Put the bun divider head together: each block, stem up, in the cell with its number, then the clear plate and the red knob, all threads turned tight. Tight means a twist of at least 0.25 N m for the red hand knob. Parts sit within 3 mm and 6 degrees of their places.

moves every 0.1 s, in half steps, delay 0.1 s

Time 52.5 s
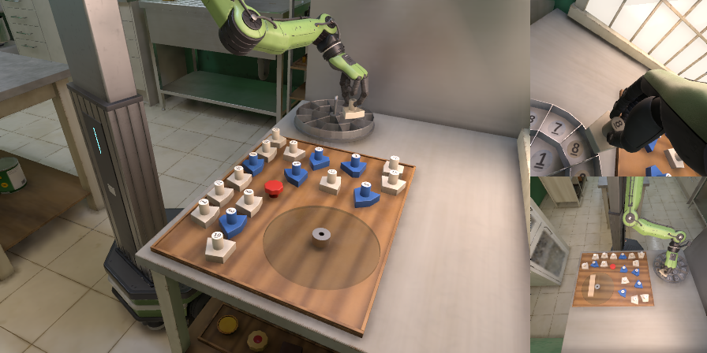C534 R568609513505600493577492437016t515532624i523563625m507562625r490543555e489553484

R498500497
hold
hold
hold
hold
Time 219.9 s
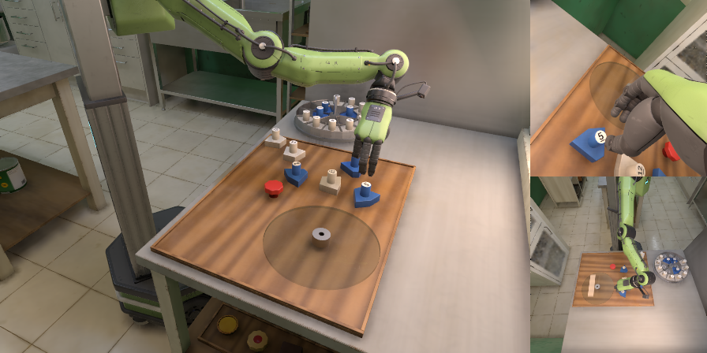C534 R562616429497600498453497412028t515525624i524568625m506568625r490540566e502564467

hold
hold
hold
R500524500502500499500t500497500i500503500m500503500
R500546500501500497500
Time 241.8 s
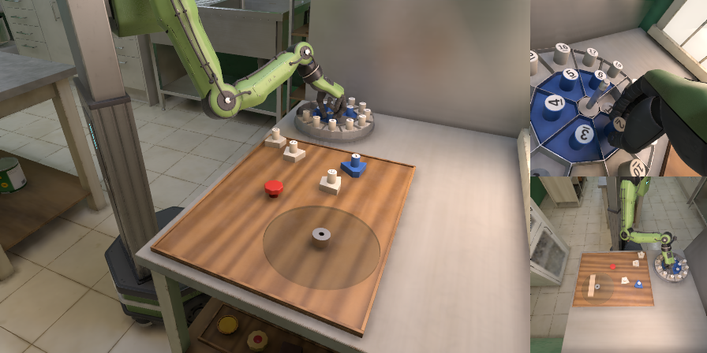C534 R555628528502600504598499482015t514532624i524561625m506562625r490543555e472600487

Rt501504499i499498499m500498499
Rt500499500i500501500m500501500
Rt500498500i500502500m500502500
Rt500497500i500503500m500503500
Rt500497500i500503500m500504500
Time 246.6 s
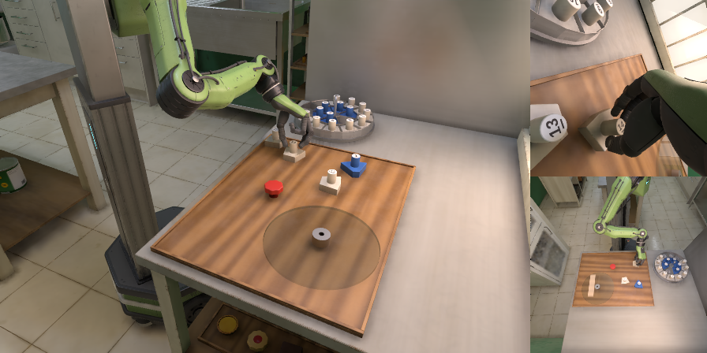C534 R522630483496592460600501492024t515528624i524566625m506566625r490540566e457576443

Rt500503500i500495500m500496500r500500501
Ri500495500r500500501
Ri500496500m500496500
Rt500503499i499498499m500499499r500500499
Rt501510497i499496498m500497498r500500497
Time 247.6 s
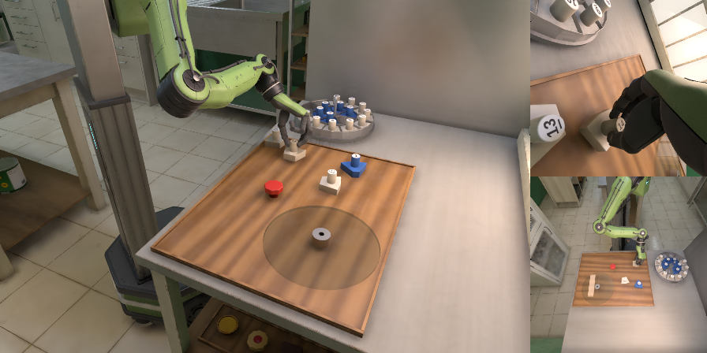C534 R522626483498591459600499493016t515531624i524562625m506563625r490540562e459573441

R511418521490494492500r500500497
R531430540494488494500
R551450555496480498500t502515495i499492497r500501498
R562468565498474501500
R566480567499472503500
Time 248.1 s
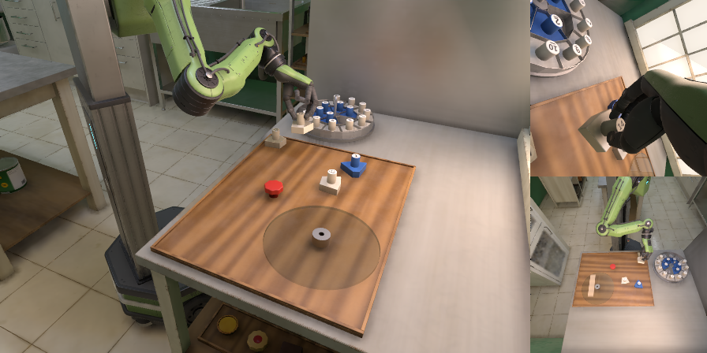C534 R530609492507588454600494505016t515531624i524562625m506562625r490541558e467581451

R565482570499472503500r500501499
R563480571499472503500
R562480572498472504500
R562482572498474504500r500501499
R553484563499476503500
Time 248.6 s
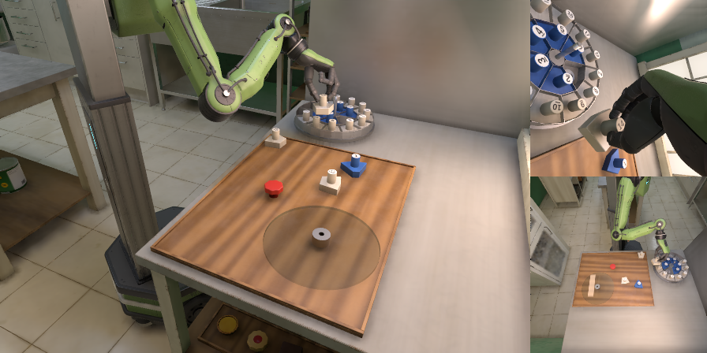C534 R548604511515588456595498530016t515531624i524562625m506562625r490542557e477593476

R542488549498482501500
R523492528500490500500
R507496510500496500500
hold
hold
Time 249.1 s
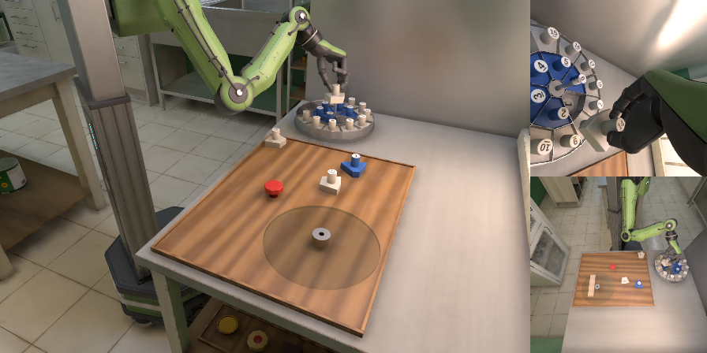C534 R555601520519588457591500540016t515531624i524562625m506562625r490543556e481595485

B500500502
B500500511
B500500528
R499500503 B500500546
B500500557
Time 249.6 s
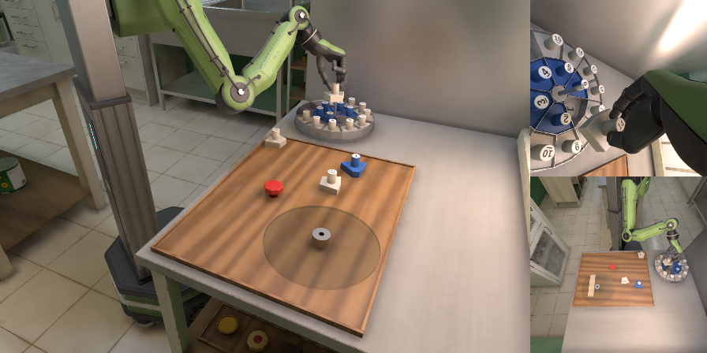C534 R556601528521588458589500545016t515531624i524562625m506562625r490543556e484595491

B500500558
B500500551
B500500537
B500500518
hold
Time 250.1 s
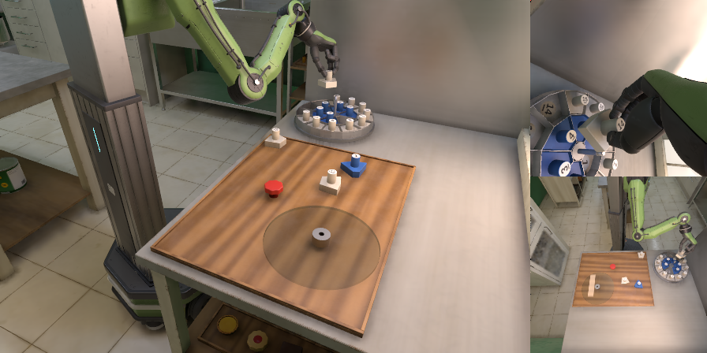C534 R555602556528588463580500560016t515531624i524562625m506562625r490543556e490595504

R499500498
hold
hold
hold
R494504530506492501500
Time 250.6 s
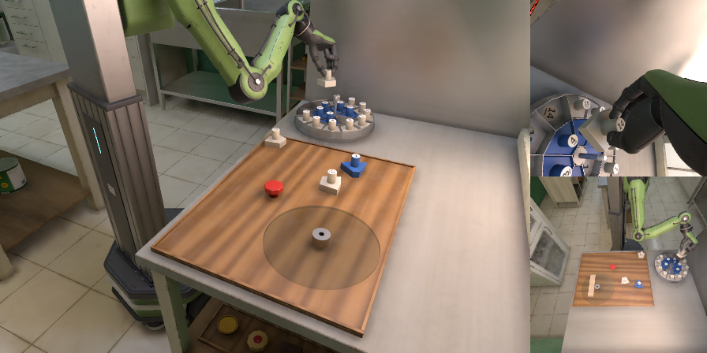C534 R555602555528588463580500560016t515531624i524562625m506562625r490543556e490595504

R488516558509484503500
R490546550509486503500
R496574524508494504500
R499580506505498504500
R500564500505498504500
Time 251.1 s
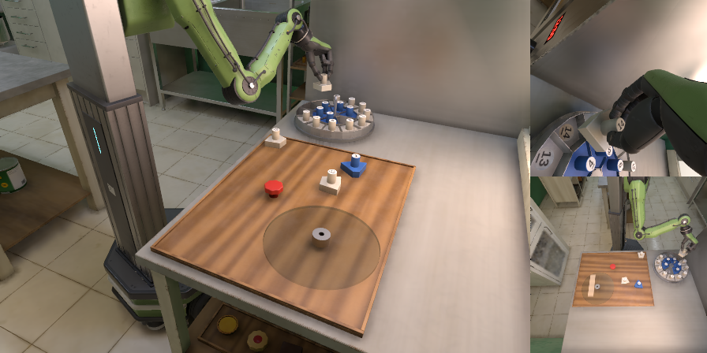C534 R553613565528591471575498566016t515531624i524562625m506562625r490543556e483599508

R500536500
R498512501
R498500501500500500500
hold
R500500500
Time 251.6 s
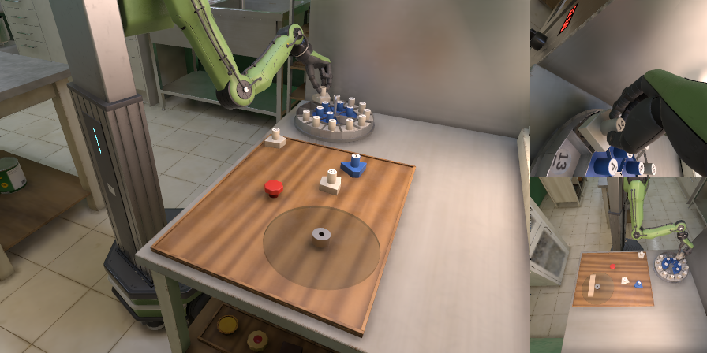C534 R553620565527592472574498567016t515531624i524562625m506562625r490543556e481600507

R500504500
R500510500
R500514500
R500516500
R500520500503500501500
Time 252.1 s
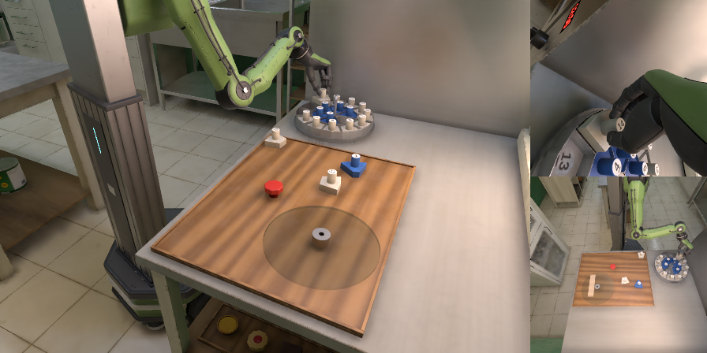C534 R553623565527592473574498567016t515531624i524562625m506562625r490543556e480600506

R500526500
R499526498501500502500
R500520500
R500512500
R500504500
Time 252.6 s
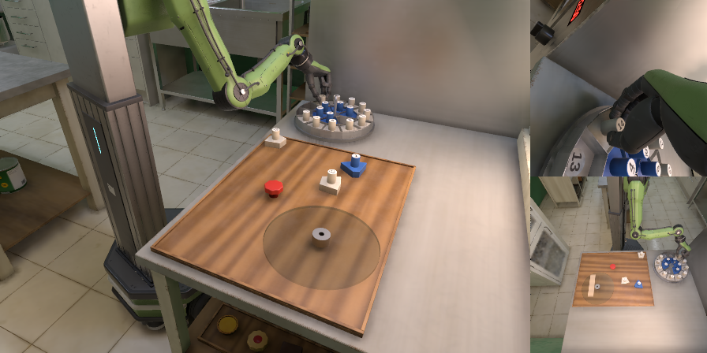C534 R553628564526593474574498567016t515531624i524562625m506562625r490543556e478601505

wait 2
Rt501507498i499496499m500496498
Rt500499500i500499500m500499500
Rt500499500i500502500m500502500
Rt500498500i500503500m500503500
Rt500497500i500504500m500504500
hold
Ri500502500m500502500r500499503
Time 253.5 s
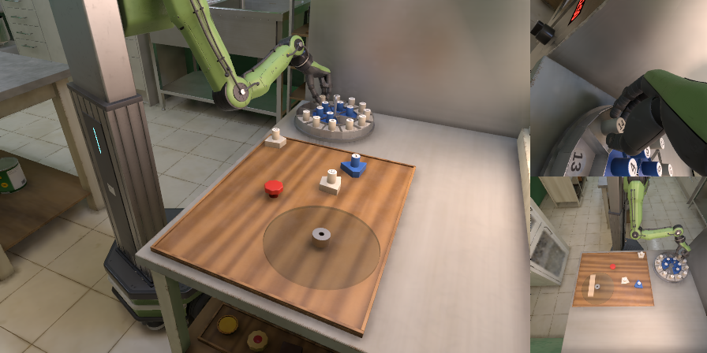C534 R553628564526593474574498567025t515527624i524566625m507567625r490543556e478601505

Ri500502500r500499505
R500484500t500499500m500501500r500499505
R501456497499500496500i499501500r500499505
R505436482501502487500t500499501r500499505
R510432460509504477500r500499504
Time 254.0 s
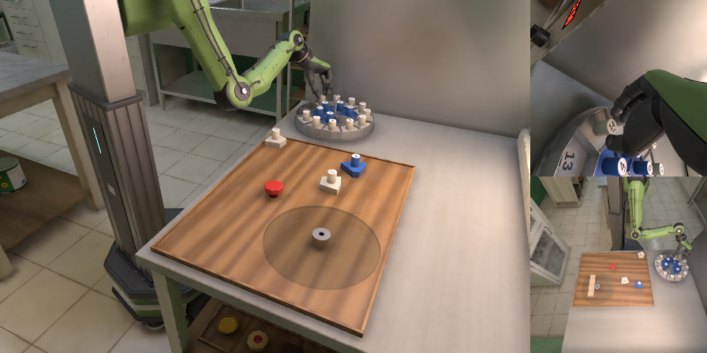C534 R554620563530592474574495567028t515526624i524568625m507568625r490541564e480600503

R519434445515504471500
R531438441518500469500
R543448441516496470500
R550458438514490474500
R557474437512484482500
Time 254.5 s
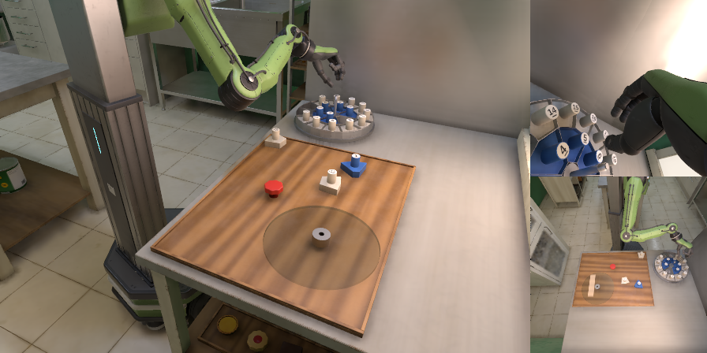C534 R564605548554583487568466565028t515526625i523568625m507568625r490540566e489581472

R557494437507478493500
R553510439501476502500
R546520443498476508500
R539526443495476515500
R534530439493476519500
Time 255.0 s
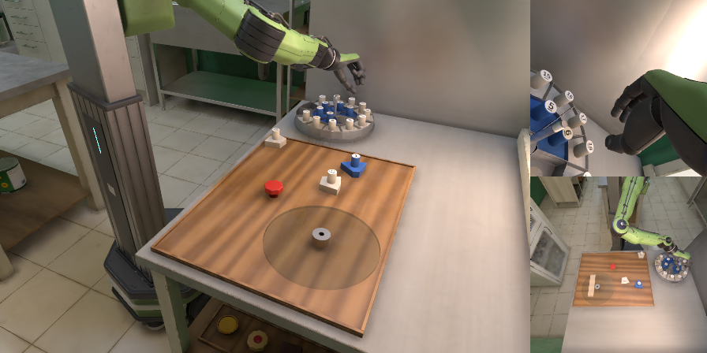C534 R577608532552585500554467577028t515526625i523568625m507568625r490540566e501544457

R527530435492476520500
R522528431493476522500
R515524428493476522500
R507520424493476522500
R500516419494476520500
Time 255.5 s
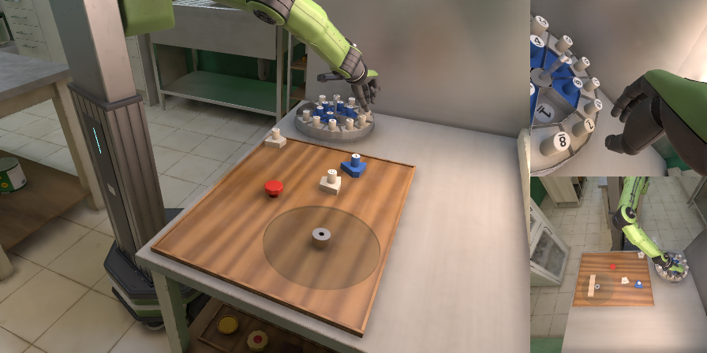C534 R582616513535594504540482590028t515526625i523568625m507568625r490540566e508529461

R492510415498476518500
R483506408498476516500
R475504404499476513500
R468502404500478512500
R458500403501478509500
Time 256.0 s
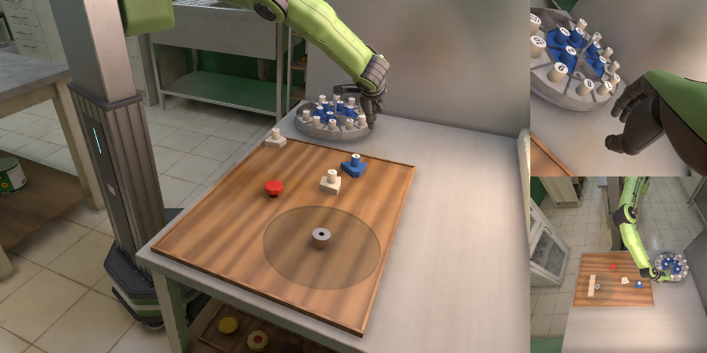C534 R576618488521597509521487597028t515526625i523568625m507568625r490540566e507530460

R453498406503478508500
R448496410500480507500
R449494419497482509500
R456492433492486510500
R470494455492492510500
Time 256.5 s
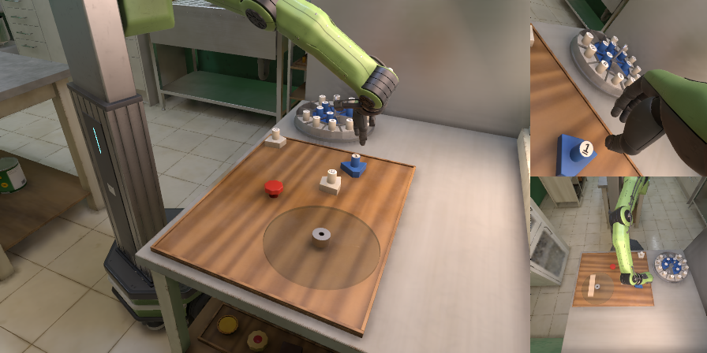C534 R564616465512599510505489599028t515526625i523568625m507568625r490540566e504533457

R485496481
R496500498498498501500
hold
hold
R500522500494502494500t500497500i500503500m500503500
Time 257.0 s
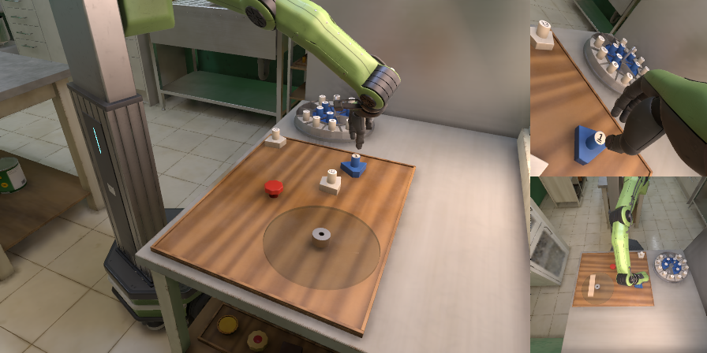C534 R562616463509599508504491600028t515526625i523568625m507568625r490540566e504533457

R500544500491502489500
R498550501488502486500
R500544500490502488500
R498536501491504489500
R498528501495504492500
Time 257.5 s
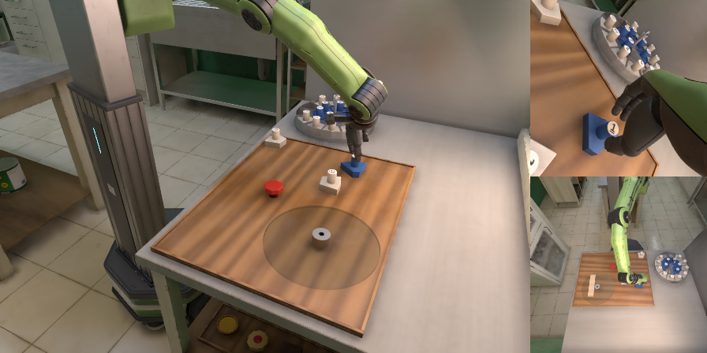C534 R562627462520598499506500600034t515523625i523571625m507571625r490540566e502534456

R498516501
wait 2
R501500502500500500500
hold
Rt500506500i500496500m500496500
Rt500507500i500489500m500490500
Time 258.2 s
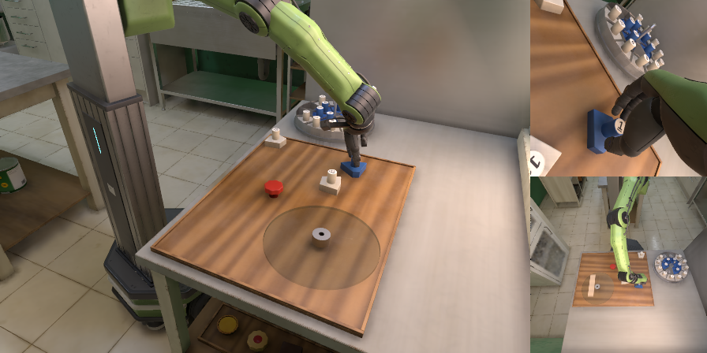C534 R562630462522598498507501600032t515524625i523570625m507570625r490540566e501535455

Rt500507500i500495500m500495500
Rt500505500i500494500m500495500
Rt500505498i500498499m500498499
Rt501510497i499494498m499495498r500500498
Rt502516495i499493498m499493497r500500497
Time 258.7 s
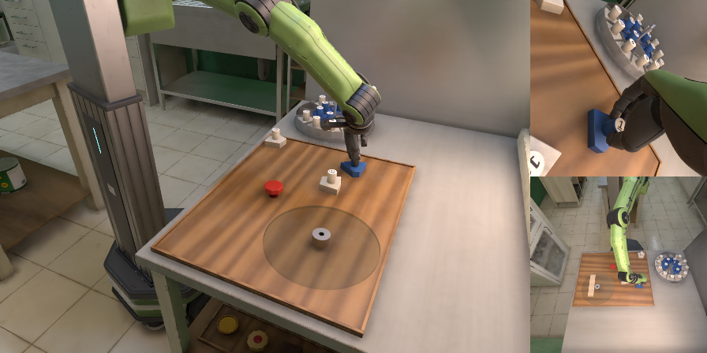C534 R562630463522598498507501600018t515531624i524563625m506563625r490540565e501535455

Rt502516495i499492498r500500497
Rt501516495m500493497r500500497
Ri499491497m500492497r500500497
Rr500500497
Rr500500497
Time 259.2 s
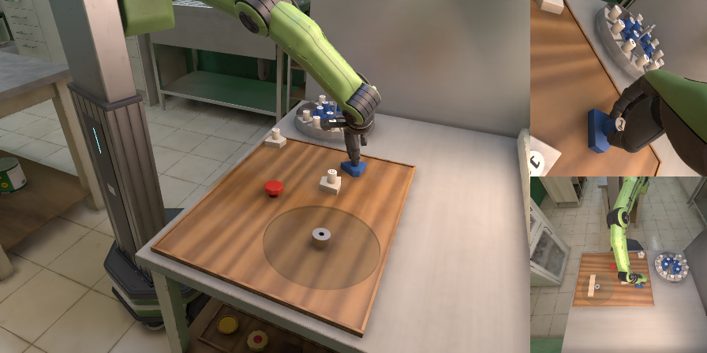C534 R562630463522598498507501600016t515532624i524562625m506563625r490540560e501535455

hold
R500498500r500501498
R500488500e500490500
R500474500e500474500
R500458500r500501499e501460502
R498446501e501454502
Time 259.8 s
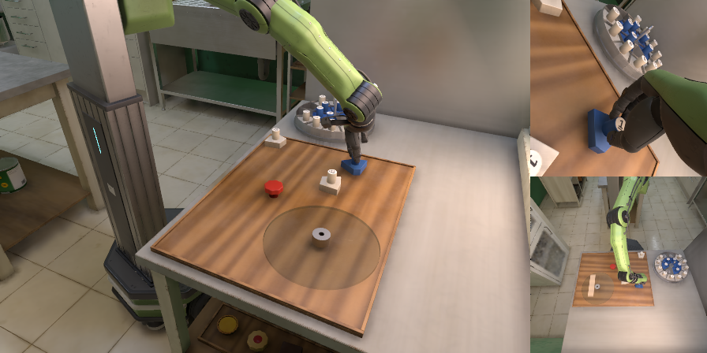C534 R562626462522598498507501600016t515532624i524562625m506563625r490541557e502530455

R498444501e503452501
R498448501e501454502
R497456502e500456500
R497468502e496462498
hold
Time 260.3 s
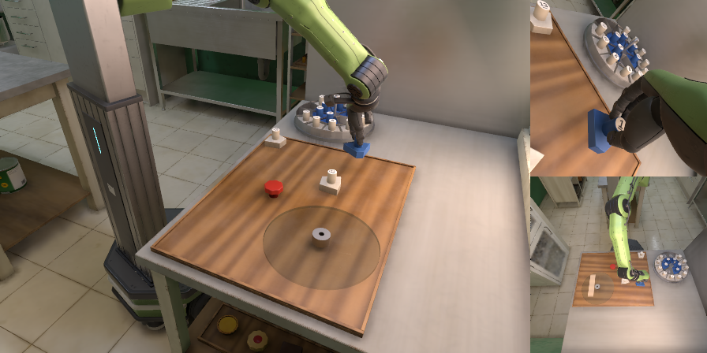C534 R562613463521598498507501600016t515532624i524562625m506563625r490542556e502518455

hold
R502500499
hold
hold
R516494513502510499500
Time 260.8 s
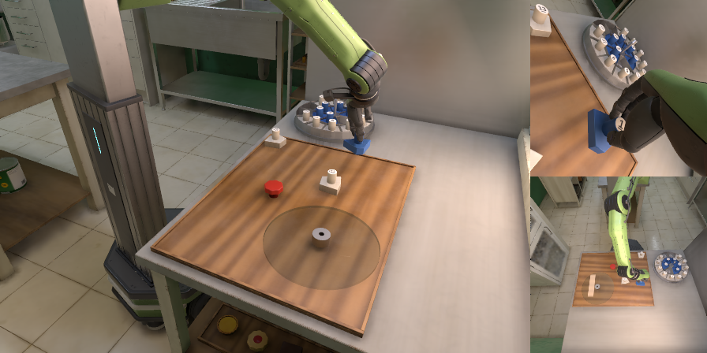C534 R562612462522598498507501600016t515532624i524562625m506563625r490542556e501518455

R535492527505522497500
R548492540508530495500
R551492545510534493500
R550494546510536493500
R546496549512536492500
